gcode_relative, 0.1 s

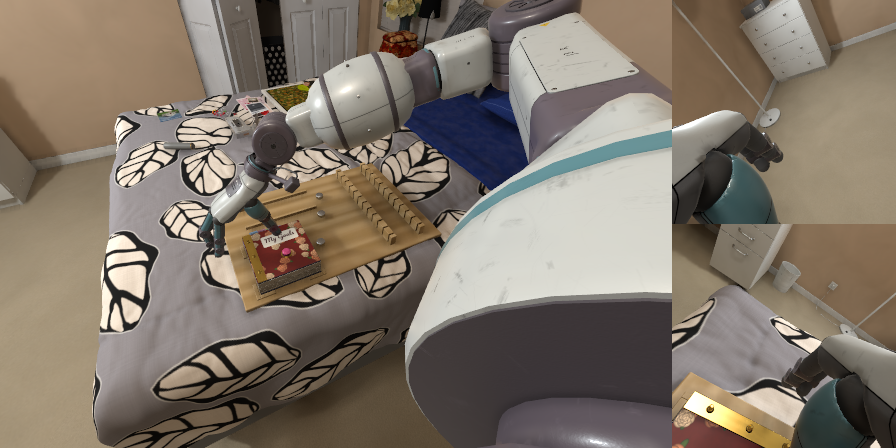R 614 -372 785, 0 -6 -100, 63 77 -5, 116, tips 21 -11 153, 33 126 155, 9 127 154. L 789 338 1074, 0 0 -100, -100 0 0, 119, tips 22 14 152, 30 -130 154, 6 -130 154. Base. Head -60 45. Camera 202 -71 1298, 35 -61 -71, -87 -50 0

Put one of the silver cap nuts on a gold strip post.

T1 G91 G1 X-3.7 Y-12.3 Z5.6 A0.2 B0.1 C1.5 S98.1
T1 M100 (thumb) 0.0 3.1 0.1
T1 M100 (index) -0.3 -3.6 -0.2
T1 M100 (middle) -0.1 -3.3 -0.1
